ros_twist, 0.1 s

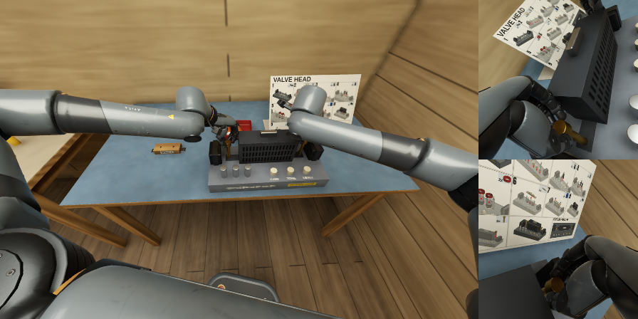R 632 -149 949, 1 0 -100, 75 -66 1, 20, tips 17 30 123, 25 66 125, 6 65 125, -13 41 59. L 561 140 949, 1 0 -100, -85 52 -1, 20, tips 18 -27 124, 25 -64 124, 6 -63 124, -13 -41 59. Camera 127 15 1359, 65 12 -75, 19 -98 0

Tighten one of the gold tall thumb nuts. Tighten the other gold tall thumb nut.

right_twist: {linear: {x: 0.002, y: 0.003, z: -0.004}, angular: {x: 0.01, y: 0.04, z: 1.23}}
right_gripper: {position: 0.022}
right_thumb: {thumb_x: -0.002, thumb_y: -0.022, thumb_z: -0.008}
right_index: {index_x: 0.001, index_y: 0.016, index_z: -0.006}
right_middle: {middle_x: 0.000, middle_y: 0.017, middle_z: -0.003}
right_ring: {ring_x: 0.000, ring_y: 0.000, ring_z: 0.000}
left_twist: {linear: {x: -0.014, y: 0.003, z: -0.011}, angular: {x: 0.03, y: 0.11, z: 1.26}}
left_gripper: {position: 0.022}
left_thumb: {thumb_x: -0.002, thumb_y: 0.010, thumb_z: 0.003}
left_index: {index_x: 0.000, index_y: -0.012, index_z: 0.001}
left_middle: {middle_x: 0.000, middle_y: -0.012, middle_z: 0.002}
left_ring: {ring_x: 0.000, ring_y: 0.000, ring_z: 0.000}
